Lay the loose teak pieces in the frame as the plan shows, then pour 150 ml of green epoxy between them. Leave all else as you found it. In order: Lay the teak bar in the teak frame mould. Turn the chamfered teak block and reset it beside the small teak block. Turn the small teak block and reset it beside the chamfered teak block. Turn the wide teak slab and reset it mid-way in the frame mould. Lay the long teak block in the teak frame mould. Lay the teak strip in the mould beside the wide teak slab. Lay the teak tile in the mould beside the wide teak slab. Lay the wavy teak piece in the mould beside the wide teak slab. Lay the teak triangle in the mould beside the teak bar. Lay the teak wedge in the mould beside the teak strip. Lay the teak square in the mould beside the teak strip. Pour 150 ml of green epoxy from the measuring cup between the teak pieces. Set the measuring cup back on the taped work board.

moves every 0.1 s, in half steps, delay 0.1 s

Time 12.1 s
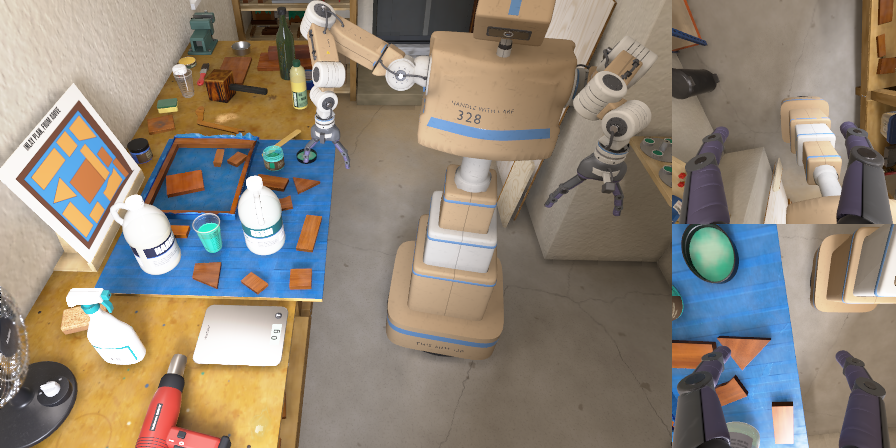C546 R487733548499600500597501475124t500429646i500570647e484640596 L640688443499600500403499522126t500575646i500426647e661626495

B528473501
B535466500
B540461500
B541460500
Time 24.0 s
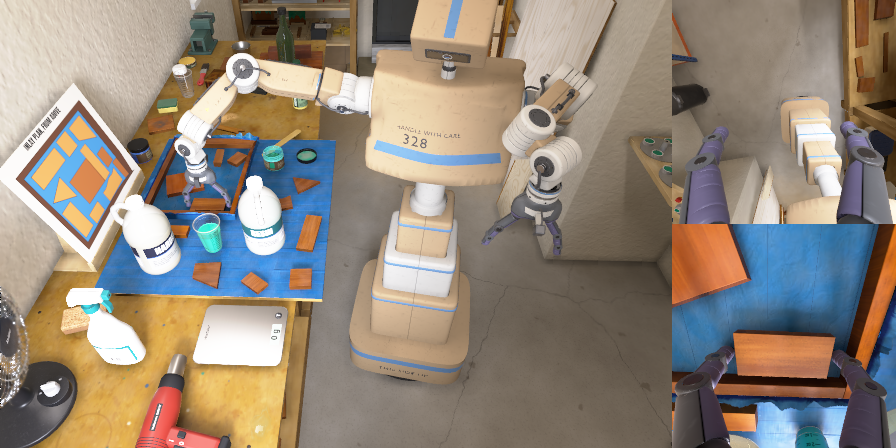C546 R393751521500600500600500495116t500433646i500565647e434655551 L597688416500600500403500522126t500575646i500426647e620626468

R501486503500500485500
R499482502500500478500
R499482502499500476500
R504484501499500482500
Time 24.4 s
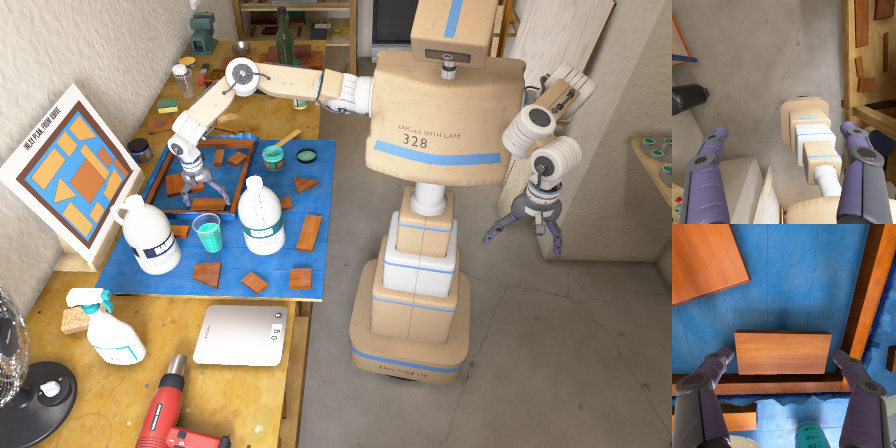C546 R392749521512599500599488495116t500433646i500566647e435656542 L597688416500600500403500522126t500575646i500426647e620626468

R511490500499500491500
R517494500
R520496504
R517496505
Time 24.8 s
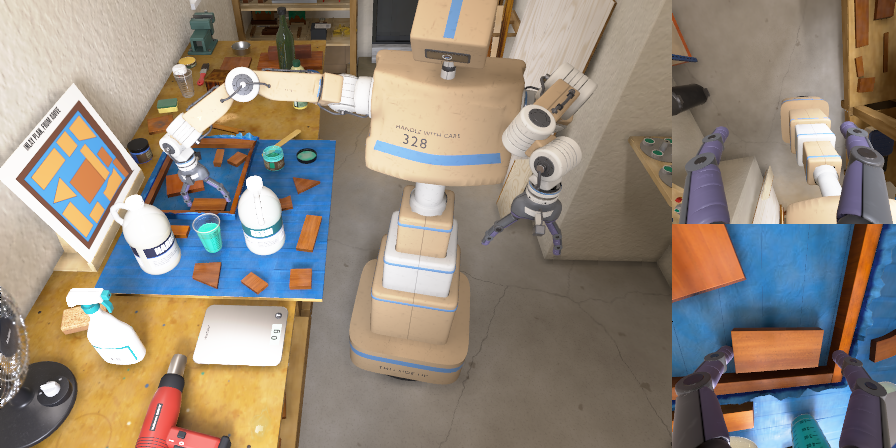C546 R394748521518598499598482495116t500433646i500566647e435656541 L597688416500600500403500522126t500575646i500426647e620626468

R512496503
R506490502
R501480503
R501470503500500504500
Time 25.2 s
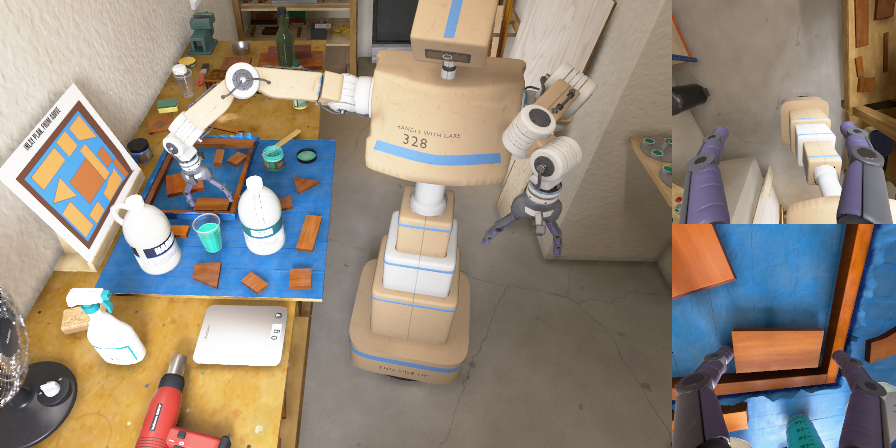C546 R396747521518598499598482495116t500433646i500566647e435655542 L597688416500600500403500522126t500575646i500426647e620626468

R506468502501500513500
R507470503501500520500
R509472504500500522500e503484546
R507474503500500517500e503492536
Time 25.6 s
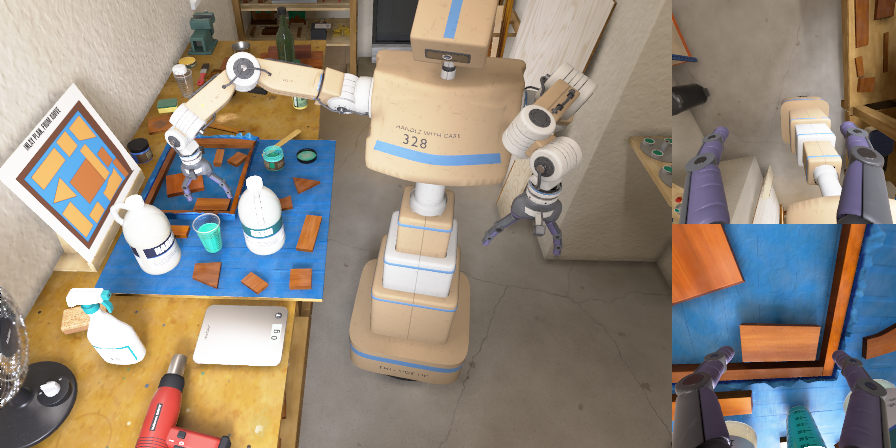C546 R395742521508600499600492495116t500433646i500566647e436650551 L598688416500600500403500522126t500575646i500426647e620626468

R506482502502500512500e504494517
R504488501501500507500e502496505
hold
hold
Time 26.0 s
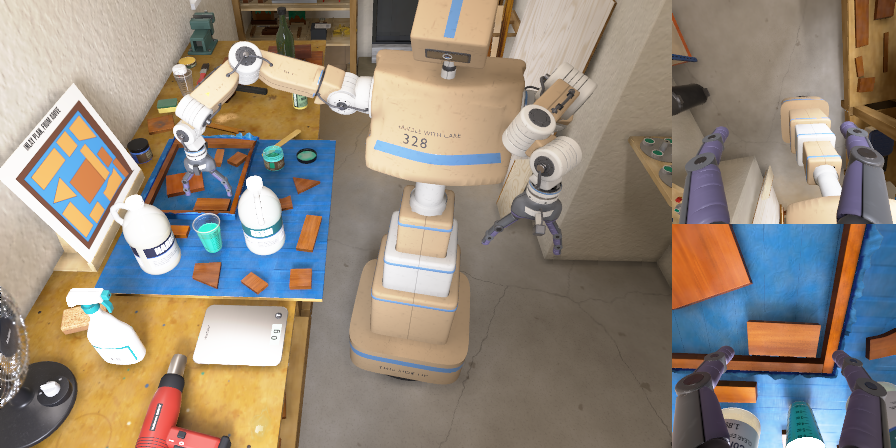C546 R395739521500600500600500495116t500433646i500566647e436649554 L597688416500600500403500522126t500575646i500426647e620626468

R506496502
hold
R504494512500492500500t500513500i500489500
R501492529500480500500
R500490548500466500500t500507500i500498500
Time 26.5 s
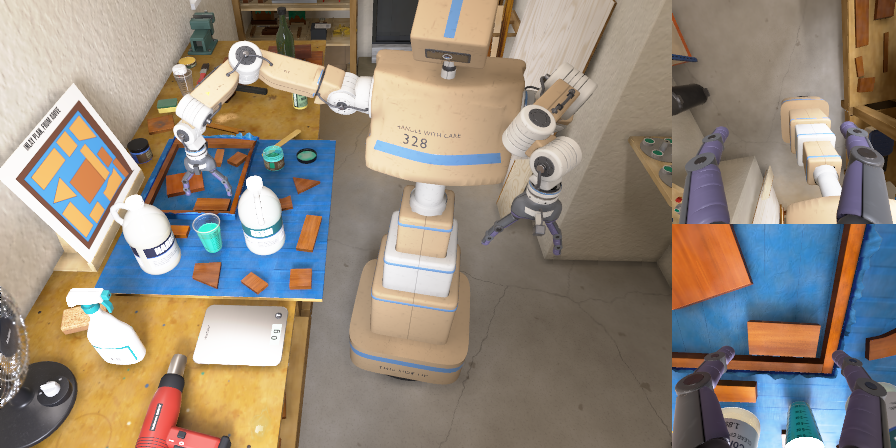C546 R396739522500600500600500499103t500440646i500560647e436648556 L597688416500600500403500522126t500575646i500426647e620626468

R501490563500456500500t500501501i500496501
R500490571500450500500t500497500i500497500
R499490573500448500500t500499499i500497499
R500492571500448500500t500502499i500498499
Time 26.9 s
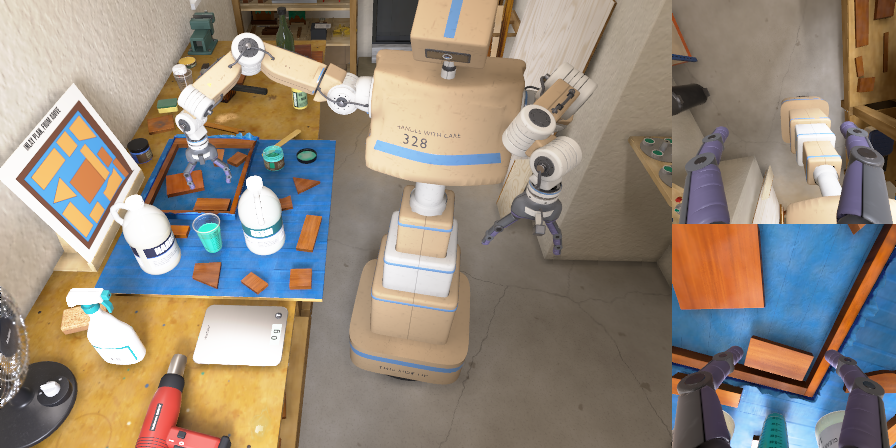C546 R395737533500600500596500527096t500443647i500556647e438645562 L598688416500600500403500522126t500575646i500426647e620626468

R499494573501448503500t500507500i500492500
R499496573502448501500t500502500i500499500
R498496570500448500500i500501500
R498496570500446500500
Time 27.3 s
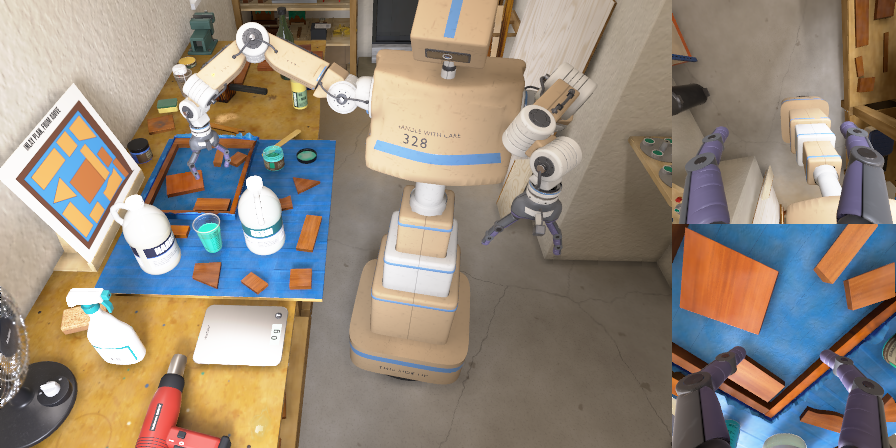C546 R394737550500600500576500565088t500447646i500551647e442640570 L598688416500600500403500522126t500575646i500426647e620626468

R497496572500446500500
R498498570500448500500
R498498570499448502500
R497500572501448503500
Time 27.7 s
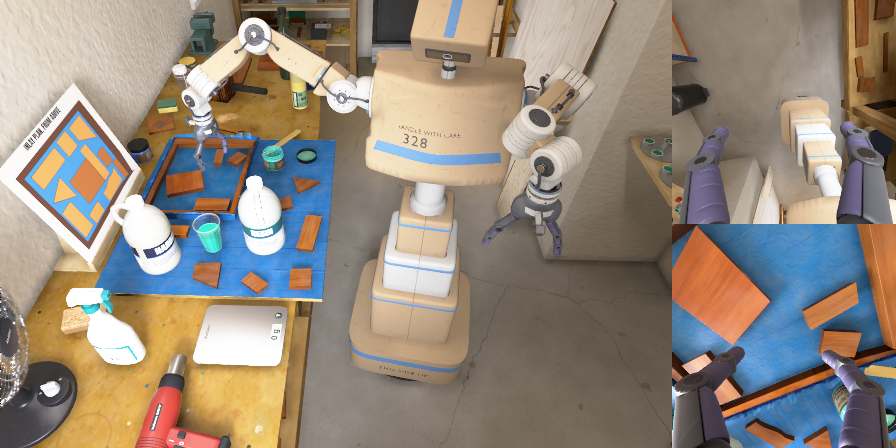C546 R393737565500600500546500589091t500446646i500553647e445638573 L598688416500600500403500522126t500575646i500426647e620626468

R499502573502448501500
R499502562500454500500
R500504549500462500500
R501502535500474500500
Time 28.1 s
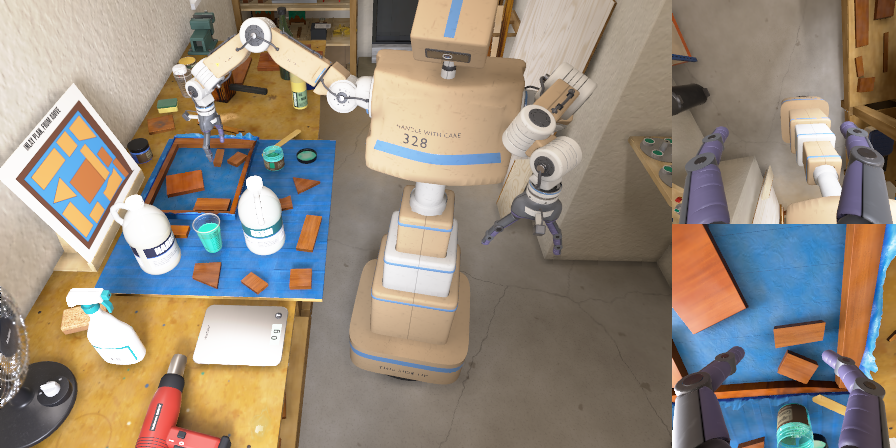C546 R392738577500600500515500599091t500445646i500553647e445638575 L598688416500600500403500522126t500575646i500426647e620626468

R501500520499486502500
R503498510499494502500
hold
hold
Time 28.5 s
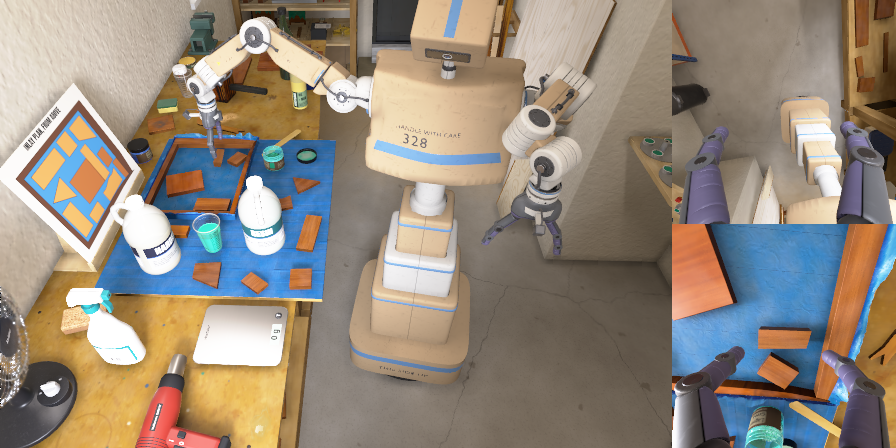C546 R392739583500600499501501600091t500446646i500553647e445639576 L598688416500600500403500522126t500575646i500426647e620626468

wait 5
R502498501
hold
R502498501
hold
hold
R500520500
R497544501
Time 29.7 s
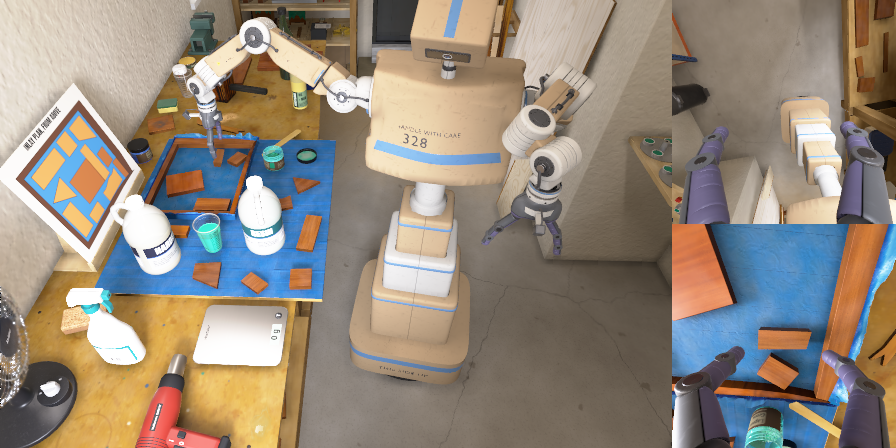C546 R392739582500600500502500600091t500446646i500553647e444640576 L598688416500600500403500522126t500575646i500426647e620626468

R497550501
R499542502
R502528501
R504516501
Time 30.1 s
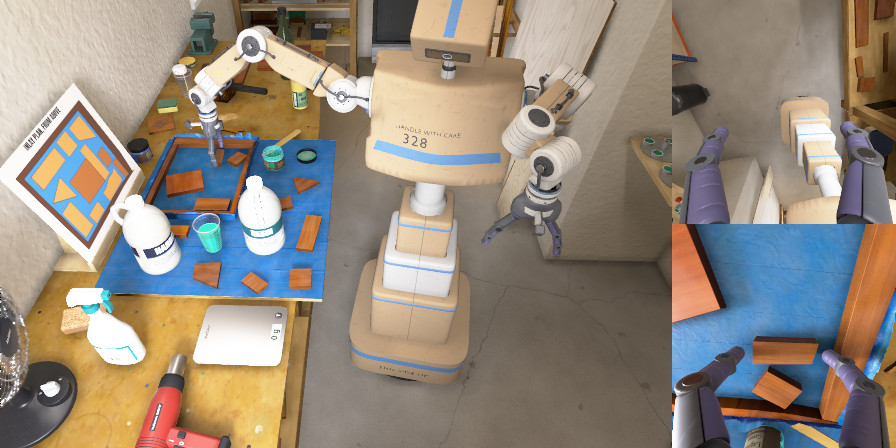C546 R391750582500600499502501600091t500446646i500553647e441647576 L597688416500600500403500522126t500575646i500426647e620626468

R504506501
R504500501502500501500
hold
hold
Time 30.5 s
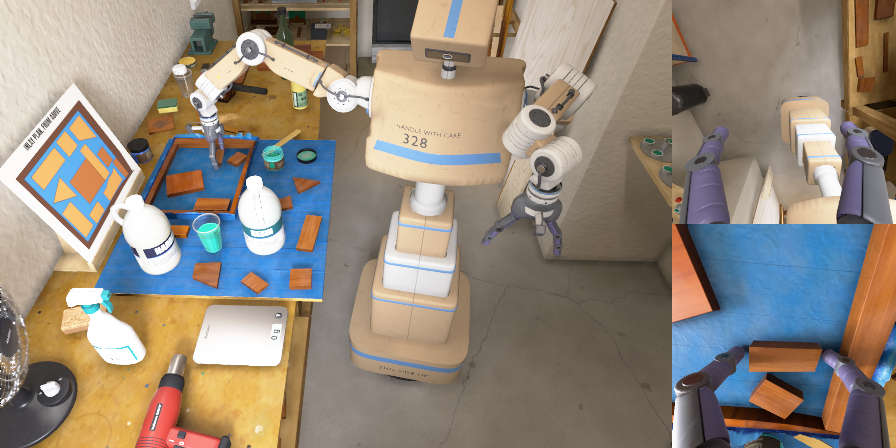C546 R391751582500600500502500600091t500446646i500553647e441648576 L598688416500600500403500522126t500575646i500426647e620626468

Rt500506500i500495500
hold
Ri500495500
Ri500495500
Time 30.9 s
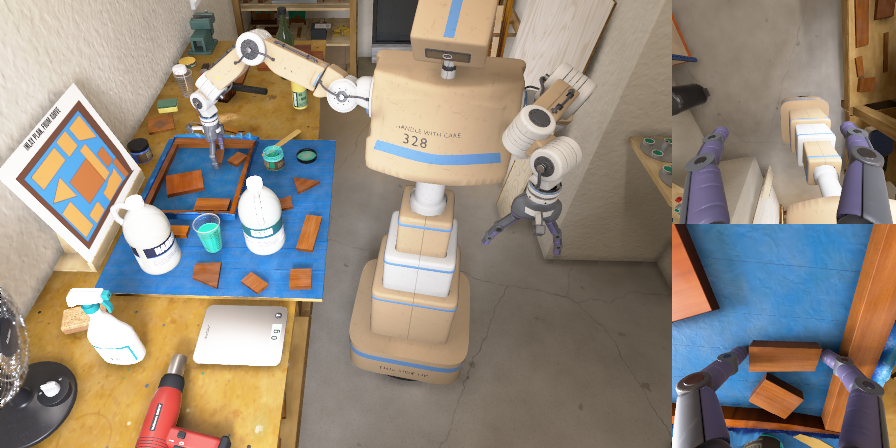C546 R391751582500600500502500600082t500451646i500549647e441647576 L598688416500600500403500522126t500575646i500426647e620626468

Rt500501500i500495500
Rt500502500i500495500
Rt500503500i500495500
Rt500504500i500495500
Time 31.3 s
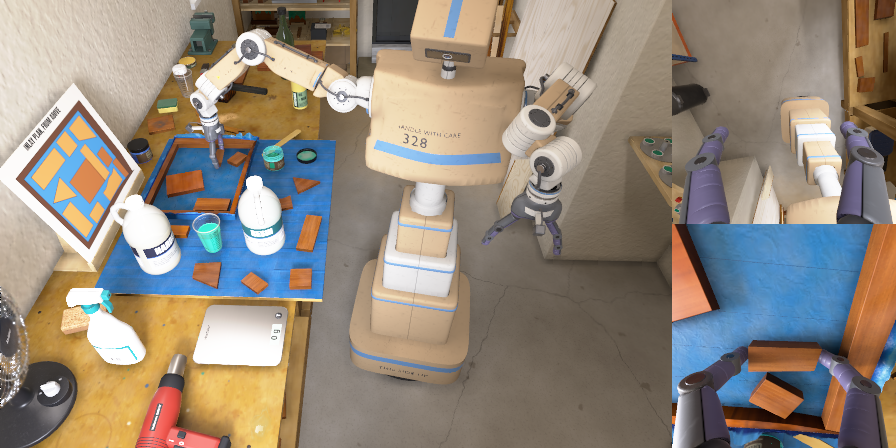C546 R391751582500600500502500600075t500453646i500544647e441647576 L598688416500600500403500522126t500575646i500426647e620626468

Rt500502500i500495500
Rt500508500i500486499
Rt500515499i500477496
Rt500516499i500476496
R502496501t500519498i500475495
R502488501i500475496
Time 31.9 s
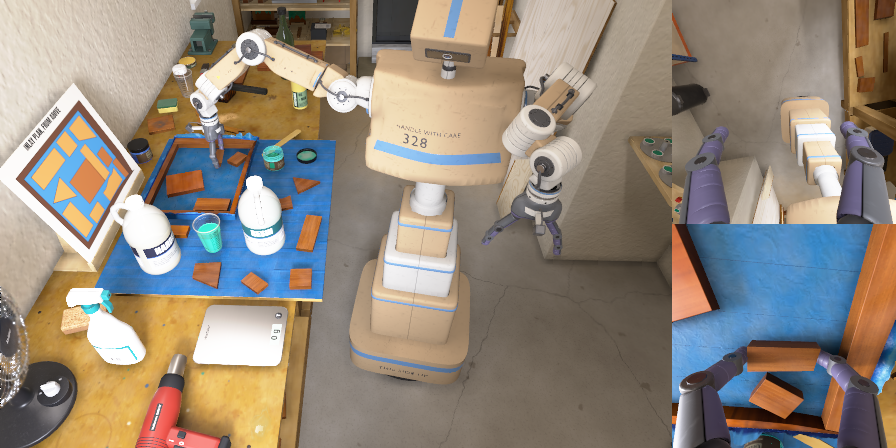C546 R391751582500600500502500600072t500453646i500542646e441647576 L598688416500600500403500522126t500575646i500426647e620626468

R504476501
R503460503
R503452503500502500500
R504458501498512499500
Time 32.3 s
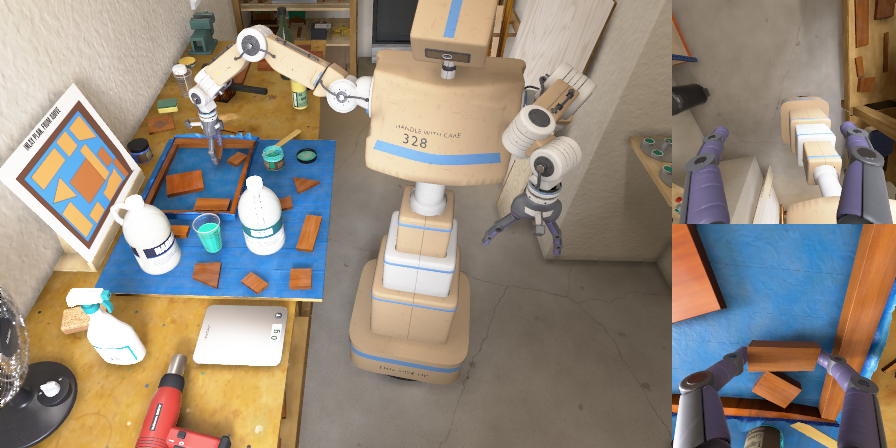C546 R391745582500600500502500600071t500454646i500542646e443643575 L598688416500600500403500522126t500575646i500426647e620626468

R504470501498526499500
R501470503500540500500
R502466501500548500500
R506464502500552500500
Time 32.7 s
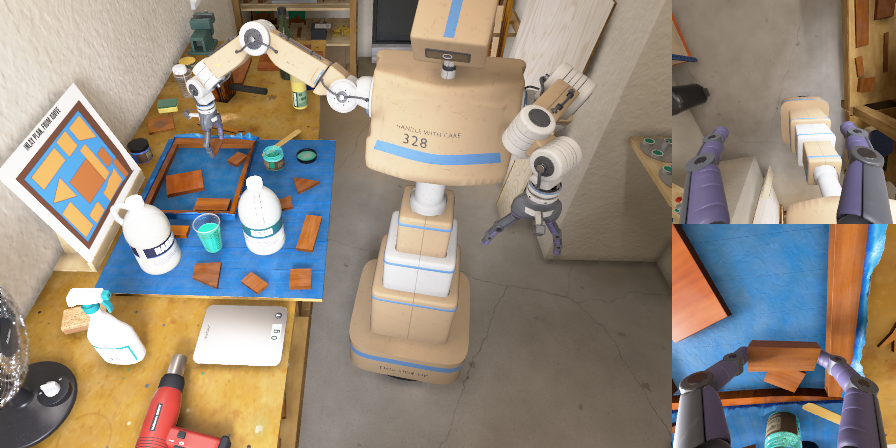C546 R391738582500600500529500596071t500454646i500542646e445640576 L597688416500600500403500522126t500575646i500426647e620626468

R509466506500552500500
R514474512500552500500
R518482520500552500500e513500522
R523490524500552500500e512504529
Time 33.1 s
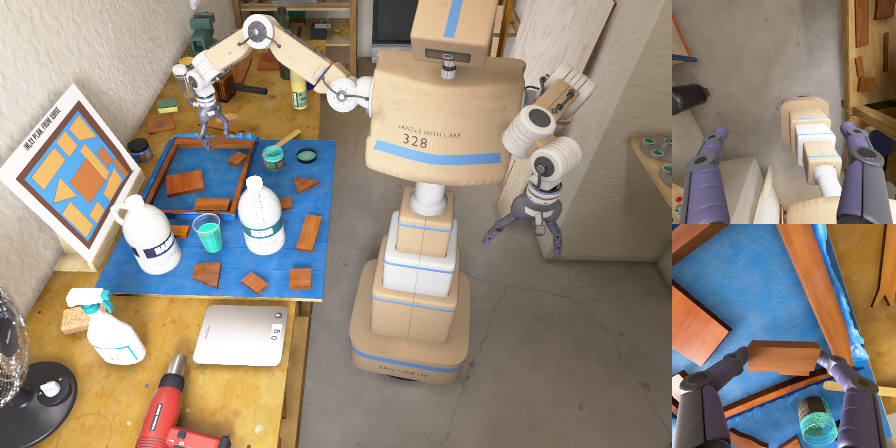C546 R393733584500600500563500577071t500454646i500542646e448638580 L598688416500600500403500522126t500575646i500426647e620626468

R524494525500550500500
R526496526501550498500
R524496525501552498500
R524502525500552500500
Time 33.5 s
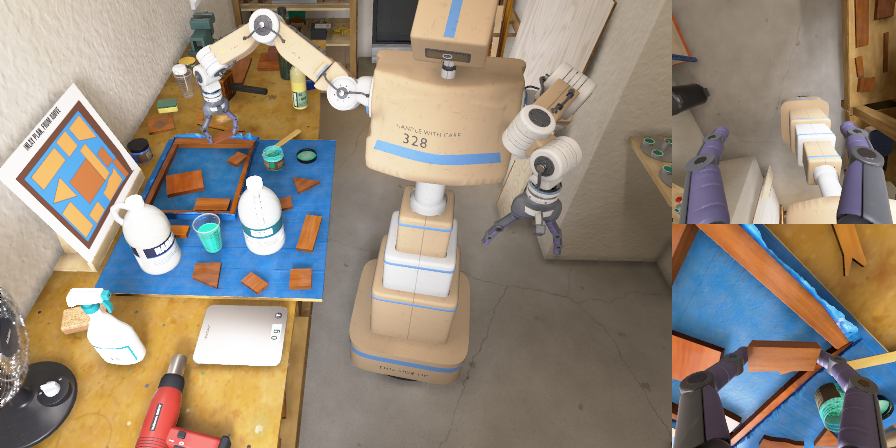C546 R398733589500600500588500548071t500454646i500542646e451638586 L598688416500600500403500522126t500575646i500426647e620626468

R523508524500552500500
R520512521500552500500
R517518516500550500500
R514518512500540500500
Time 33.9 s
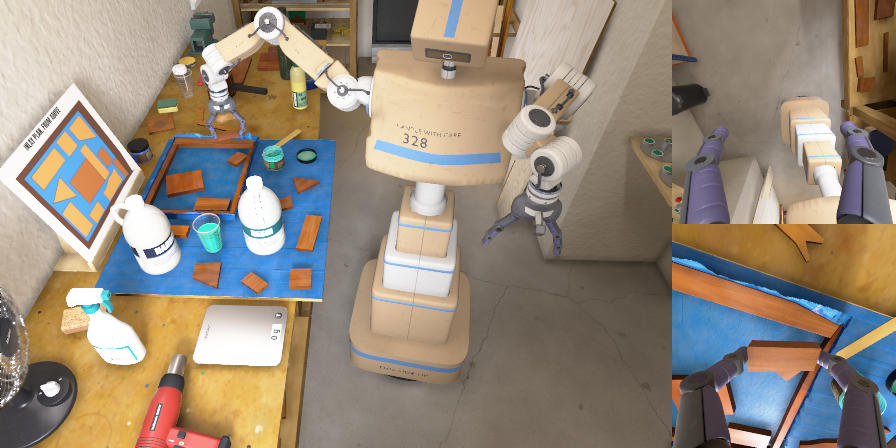C546 R402736594500600500599500511071t500454646i500542646e454640592 L598688416500600500403500522126t500575646i500426647e620626468

R511514509500530500500
R506508507500520500500
R503502503500512500500
hold
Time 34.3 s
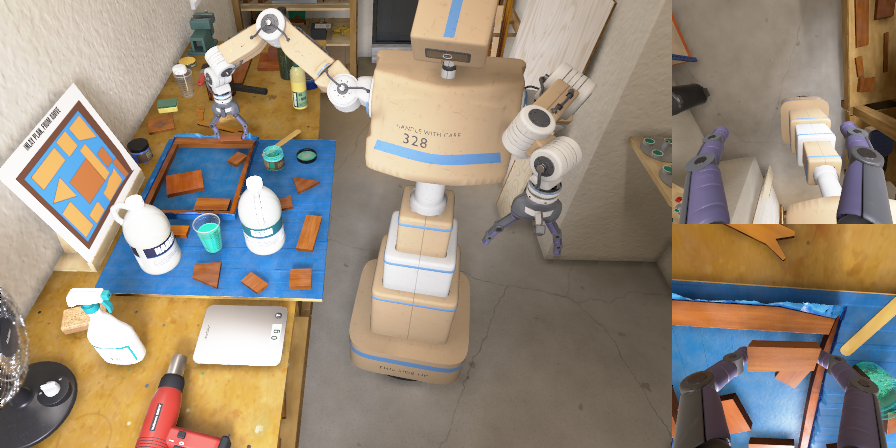C546 R403739595500600500600500495071t500454646i500542646e454642594 L598688416500600500403500522126t500575646i500426647e619626468

hold
hold
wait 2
R502518501
R502538501500502500500
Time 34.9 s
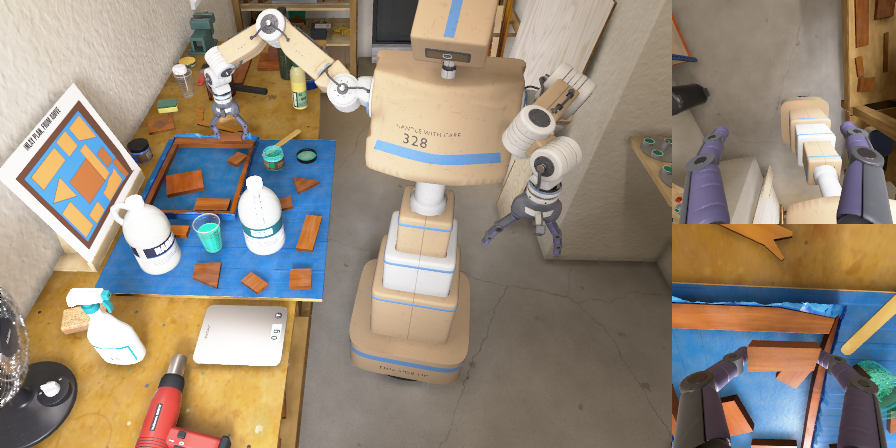C546 R403740595500600500600500494071t500454646i500542646e453643594 L598688416500600500403500522126t500575646i500426647e620626468

R502542501
R502534501
R502524501499500502500
R504514501
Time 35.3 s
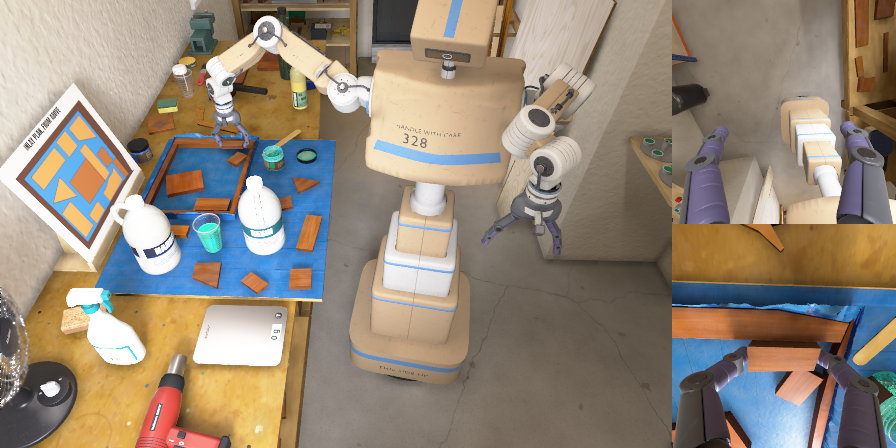C546 R402749595500600500600500493071t500454646i500542646e451648594 L597688416500600500403500522126t500575646i500426647e620626468

R505508504
R503506503
R503504503
R503504503
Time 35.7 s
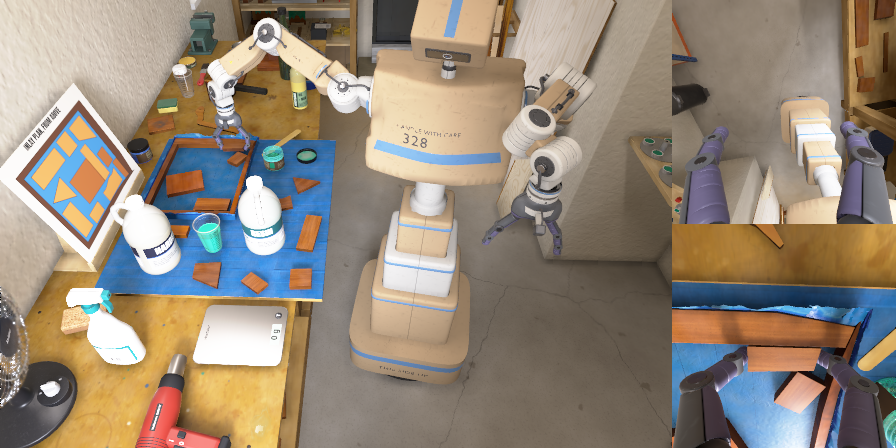C546 R403751595500600500600500494071t500454646i500542646e451650595 L598688416500600500403500522126t500575646i500426647e620626468

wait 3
Rt500509500i500487499
Rt500501500i500500501
Rt500498500i500502500
Rt500496500i500504500
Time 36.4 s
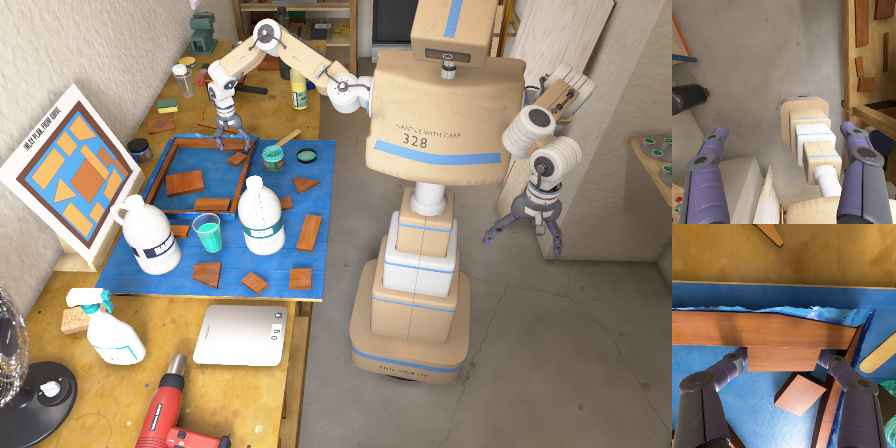C546 R403751595500600500600500493074t500453646i500543647e451650595 L598688416500600500403500522126t500575646i500426647e620626468

Rt500495500i500507500
Ri500506500
Rt500500501i500503500
Rt500502500
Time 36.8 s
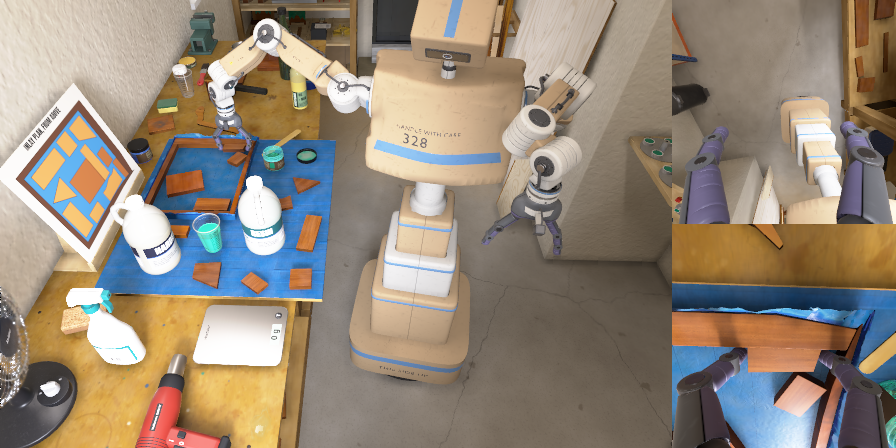C546 R403751595500600500600500493085t500448646i500549647e451650595 L598688416500600500403500522126t500575646i500426647e620626468

R500494500500500494500
R497488501499500480500
R496484500497500469500
R496484500498500467500
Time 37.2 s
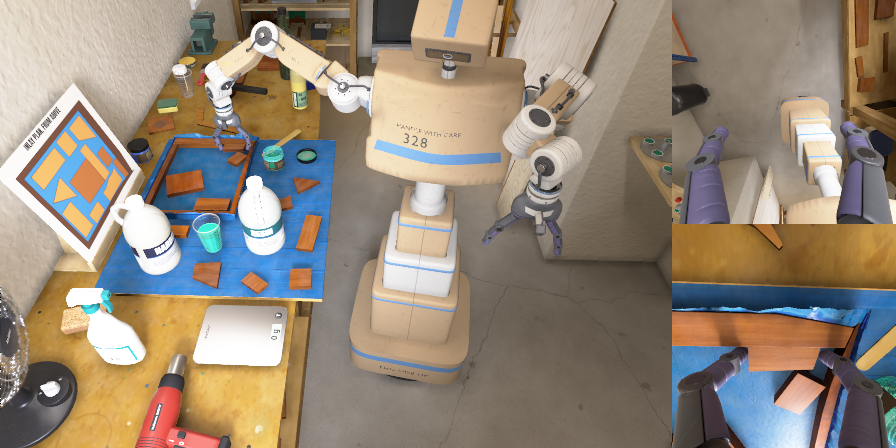C546 R402750595509600500599491494083t500450646i500550647e445653587 L598688416500600500403500522126t500575646i500426647e619626468

R503488499499500476500
R515492500498500488500
R523494503
R525496502
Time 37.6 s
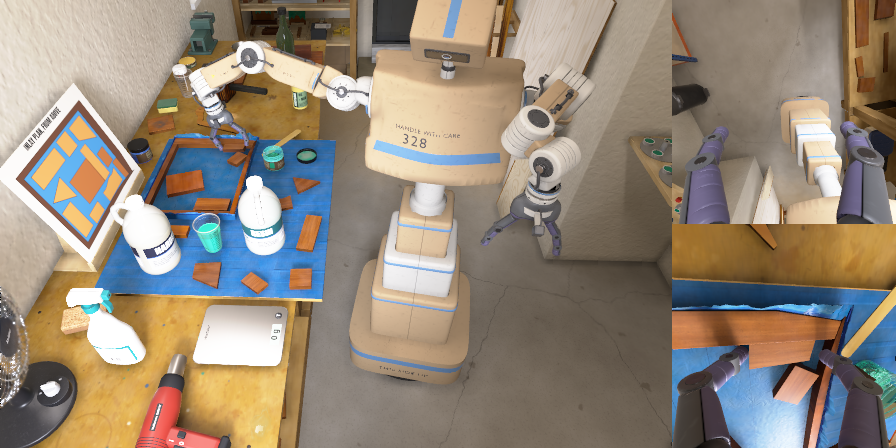C546 R403748595524597498597476494083t500450646i500550647e441656581 L597688416500600500403500522126t500575646i500426647e620626468

R524498499
R522498500
R517498500
R513496501
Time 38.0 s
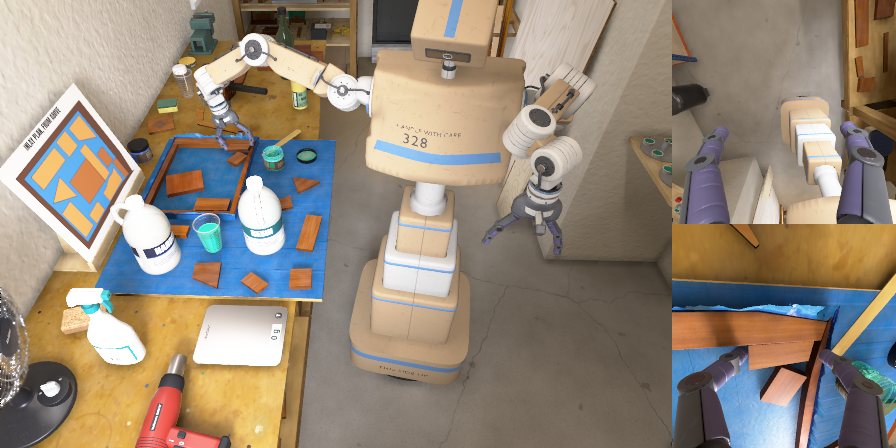C546 R408748595524597498597476494083t500450646i500550647e443653584 L598688416500600500403500522126t500575646i500426647e620626468

R509490499
R504480501
R501472503500500506500e511488511
R504470501501500518500e534474539
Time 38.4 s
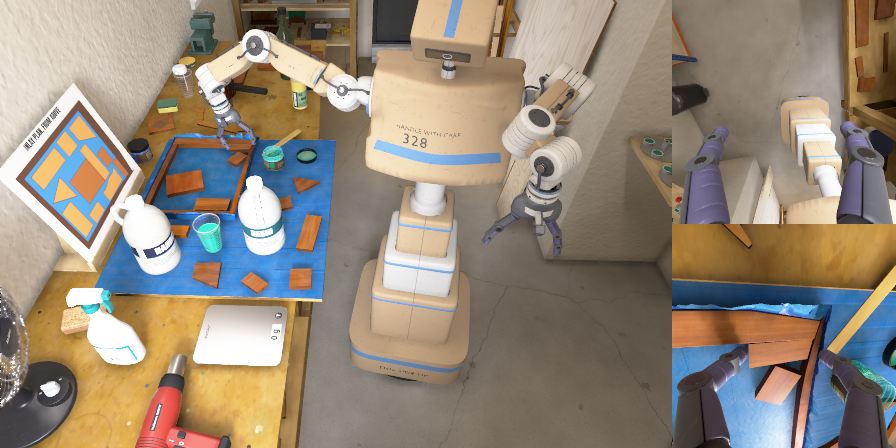C546 R408746595523597498597477494083t500450646i500550647e445650586 L598688416500600500403500522126t500575646i500426647e620626468

R506470500502500527500
R508470501502500527500
R508474501500500522500
R504482500500500515500
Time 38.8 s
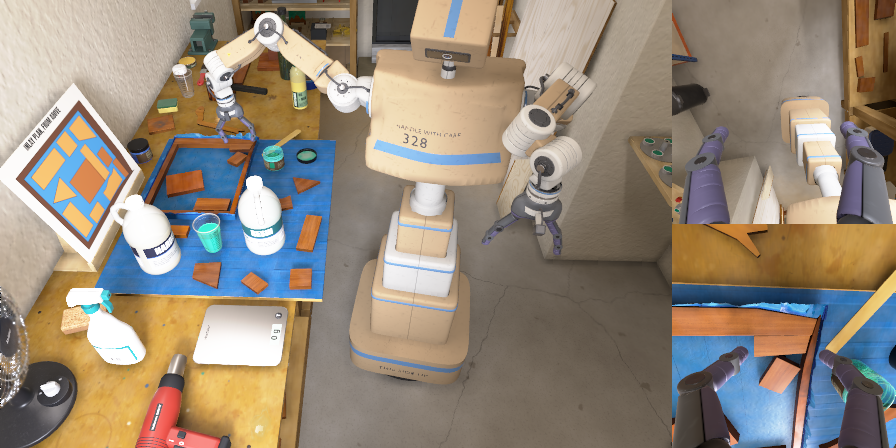C546 R409740595506600500600494494083t500450646i500550647e456643596 L598688416500600500403500522126t500575646i500426647e620626468

R502490501500500511500
hold
hold
R504496501
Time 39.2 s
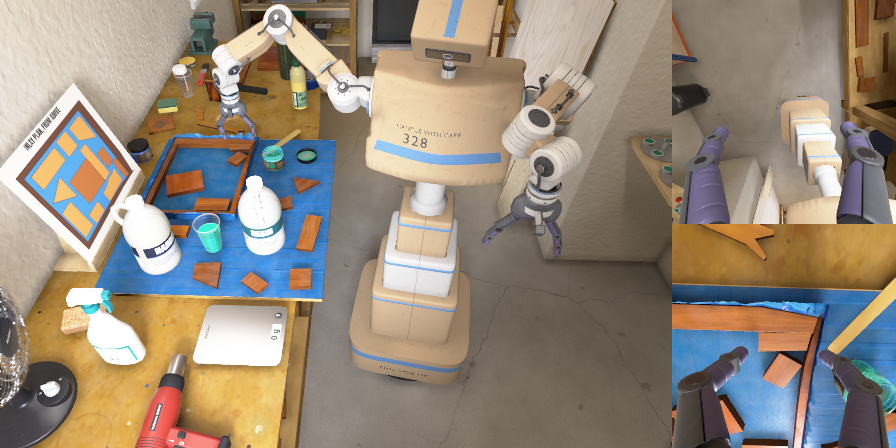C546 R409739595499600500600501494083t500450646i500550647e459642599 L597688416500600500403500522126t500575646i500426647e619626468

hold
R504496500500506500500t500504500i500496500
R503496497500518500500
R502496494500532500500t500504500i500496500
R503496493500544500500i500495500
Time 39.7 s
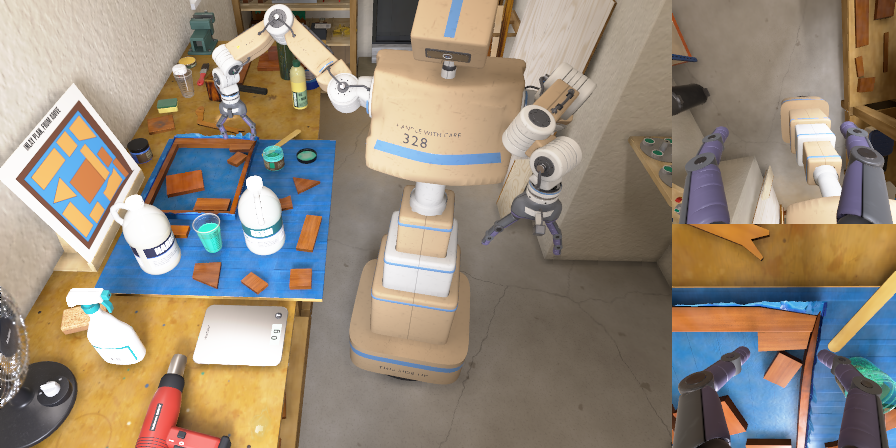C546 R409739594500600500599500484077t500453646i500547647e459642599 L598688416500600500403500522126t500575646i500426647e619626468

R503496488500548500500t500502500
R503496488498550499500t500498500i500499500
R504496489498550499500t500503500i500493499
R503496488500550500500t500501500i500499500
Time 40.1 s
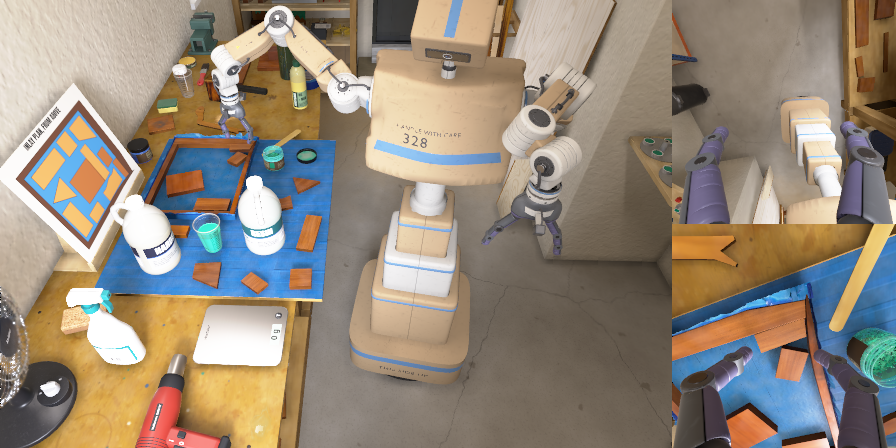C546 R409738592500600500589500455072t500455646i500543647e459644600 L598688416500600500403500522126t500575646i500426647e619626468

R503496488500550500500t500506500i500492500
R504498489500548500500t500501500i500503500
R504498489500548500500i500503500
R502496490500550500500
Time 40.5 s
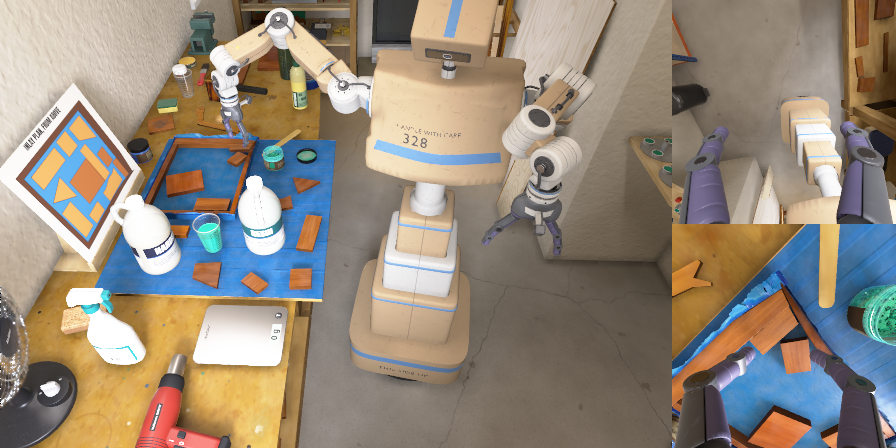C546 R409738589500600500564500423065t500458646i500539647e459647601 L598688416500600500403500522126t500575646i500426647e619626468

R503496488500550500500
R503498488500550500500
R504498489500550500500
R504498489500550500500e495502496
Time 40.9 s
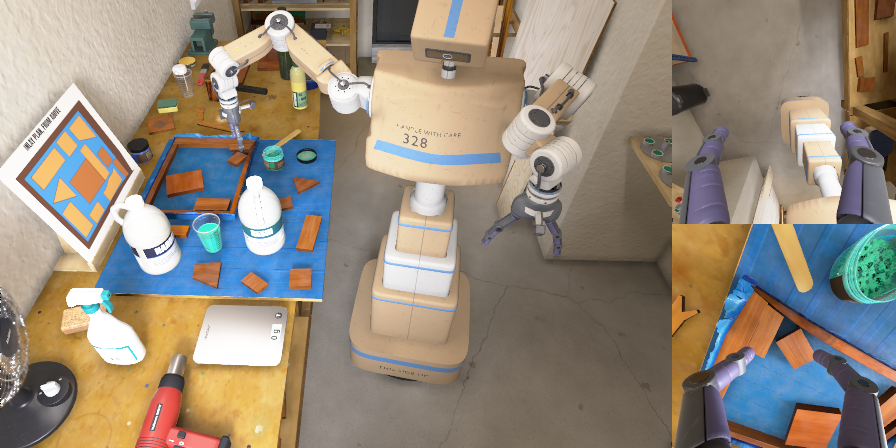C546 R409738586500600500531500405068t500457646i500542647e458649601 L598688416500600500403500522126t500575646i500426647e619626468

R504496489498550499500
R502496490498550499500
R502498490500550500500e494498493
R503498488500548500500e495494491
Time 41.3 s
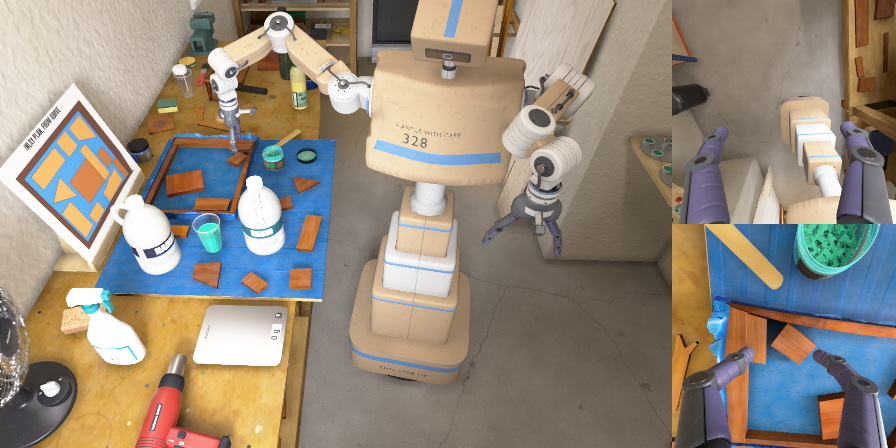C546 R409738583500600500494500400068t500457646i500542647e457649601 L598688416500600500403500522126t500575646i500426647e619626468

R504498489500550500500
R504498489500550500500e496500494
R504498491499546502500e495496491
R503498493499536502500
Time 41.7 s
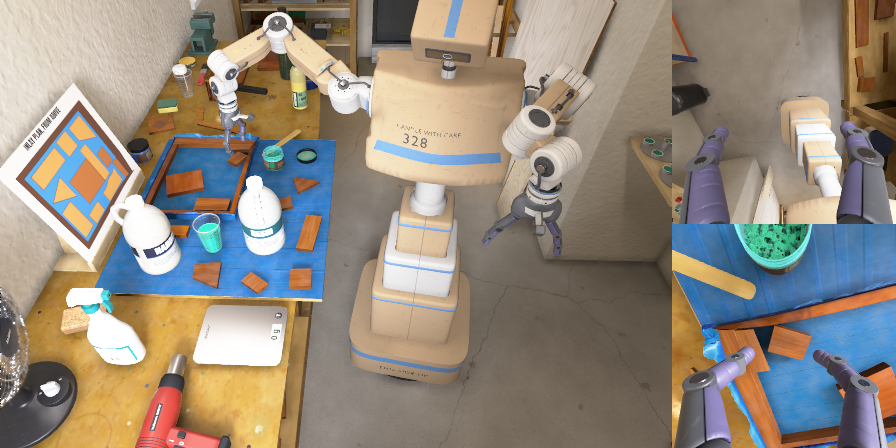C546 R410739581500600500459500409068t500457646i500542647e456648600 L598688416500600500403500522126t500575646i500426647e620626468

R502498494500524500500
R503498497498514499500
hold
R501496503500502500500
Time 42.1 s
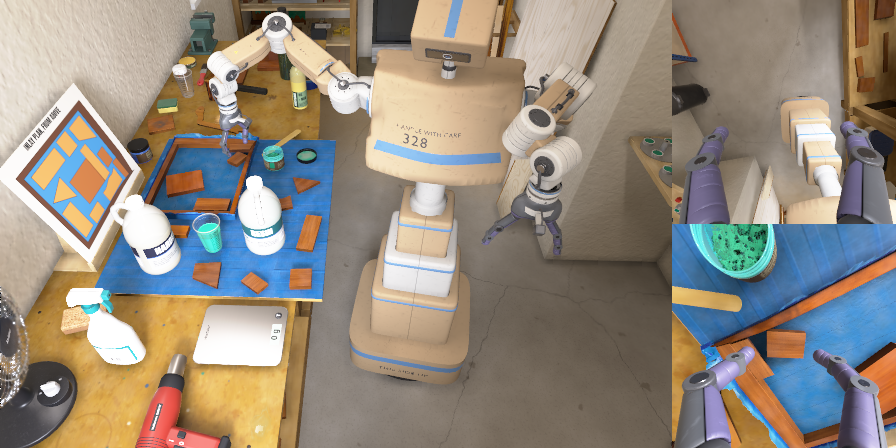C546 R410739579500600500444500417068t500457646i500542647e456649600 L597688416500600500403500522126t500575646i500426647e619626468

hold
hold
R504498501
hold
hold
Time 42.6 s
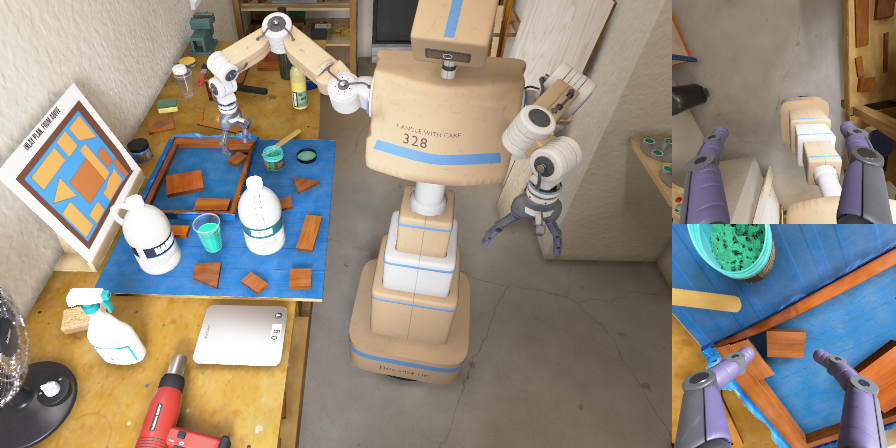C546 R410739579500600500444500417068t500457646i500542647e456649600 L598688416500600500403500522126t500575646i500426647e619626468

hold
R501516496500498500500
R500534494500496500500
R500540496
